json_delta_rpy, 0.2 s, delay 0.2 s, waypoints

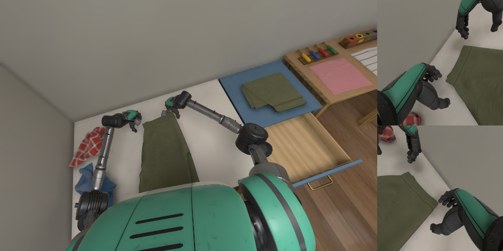R 636 -72 900, 0 -1 -100, 92 39 0, 62, tips 15 8 124, 21 86 126, 4 86 125, -13 86 122, -28 88 109. L 630 137 903, 0 0 -100, -91 42 0, 62, tips 15 -8 124, 21 -85 126, 4 -86 125, -12 -86 122, -27 -88 110. Base. Camera 40 -51 1714, 51 -8 -86, -30 -95 -9

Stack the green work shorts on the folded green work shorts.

{"right": {"position": {"x": 0.0, "y": -0.1, "z": -10.1}, "rotation": {"roll": 0.0, "pitch": 0.0, "yaw": -0.3}, "thumb": {"thumb_x": 0.0, "thumb_y": 0.5, "thumb_z": 0.0}, "index": {"index_x": -0.1, "index_y": 0.2, "index_z": 0.0}, "middle": {"middle_x": 0.0, "middle_y": 0.2, "middle_z": 0.0}, "ring": {"ring_x": 0.0, "ring_y": 0.2, "ring_z": 0.0}, "little": {"little_x": 0.0, "little_y": -0.2, "little_z": 0.0}}, "left": {"position": {"x": 0.1, "y": -0.4, "z": -9.8}, "rotation": {"roll": 0.0, "pitch": 0.0, "yaw": -0.1}, "grip": 0.64, "thumb": {"thumb_x": 0.1, "thumb_y": 0.3, "thumb_z": 0.0}, "index": {"index_x": 0.0, "index_y": 0.6, "index_z": 0.0}, "middle": {"middle_x": 0.0, "middle_y": 0.2, "middle_z": 0.0}, "ring": {"ring_x": 0.0, "ring_y": 0.2, "ring_z": 0.0}, "little": {"little_x": -0.6, "little_y": -2.1, "little_z": -0.7}}, "base": {"forward": -0.9, "left": 0.0, "turn_left": 0.0}}
